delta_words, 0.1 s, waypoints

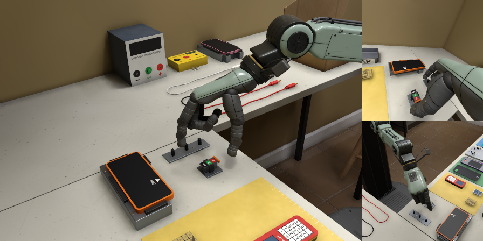R 29 401 561, -18 93 -32, -96 -10 25, 57, tips 20 4 149, 20 108 150, 8 52 90, -14 48 80. Camera 461, -3 52 85, 100 6 0

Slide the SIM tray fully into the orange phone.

R right 9 down 2 away 4 tipnear 4 cw 9 tipleft 1 close 6t500505500i500496500m500500499r500499500
